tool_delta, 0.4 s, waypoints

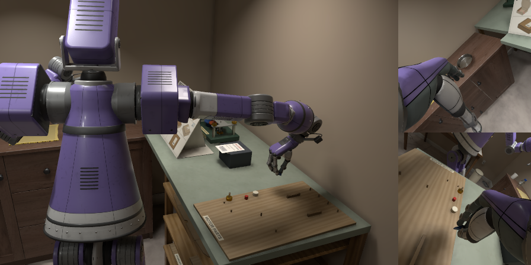R 334 625 1110, -1 100 -1, -98 -1 -20, 4, tips 14 35 124, 25 54 125, 6 55 125, -10 43 56. L -516 484 1354, 0 100 -1, 11 -1 -99, 96, tips 15 12 123, 21 -106 124, 4 -106 125, -13 -107 122. Base. Camera 725, 2 39 92, 100 -4 0

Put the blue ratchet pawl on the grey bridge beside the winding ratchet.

R499499497500499500496t502513496i498494498m500495497r500499500 L500500495501500500500 B500500500
